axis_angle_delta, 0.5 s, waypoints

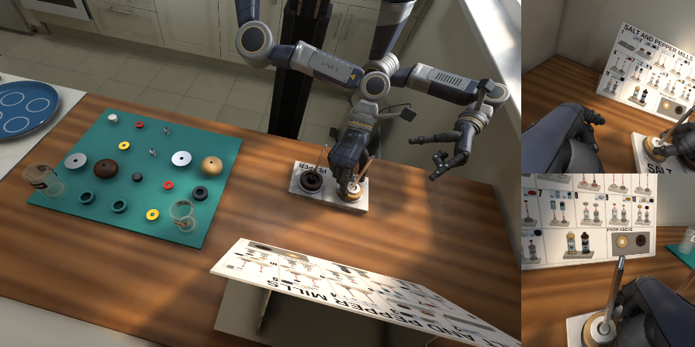R 503 230 904, 27 38 -88, 81 -58 0, 34, tips 15 13 124, 15 80 126, 6 43 74, -10 40 65, -21 40 59. L 403 391 950, 30 -81 -50, -94 -34 0, 72, tips 15 12 123, 15 -106 124, 6 -44 74, -10 -40 66, -22 -39 59. Base. Camera 928 48 1463, -57 -8 -82, -24 97 7

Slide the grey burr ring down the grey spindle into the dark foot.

right position: 0.0 -0.2 1.6; gripper: 3.3; thumb: 0.0 0.0 0.0; index: 0.0 0.0 0.0; middle: 0.0 0.0 0.0; ring: 0.0 0.0 0.0; little: 0.0 -0.1 0.1
left position: 0.0 0.0 0.0; rotation: 0.99 0.13 0.03 0.1; gripper: 7.2; thumb: 0.0 0.0 0.0; index: 0.0 0.0 0.0; middle: 0.0 0.0 0.0; ring: 0.0 0.0 0.0; little: 0.0 0.0 0.1
base: 0.0 0.0 0.0
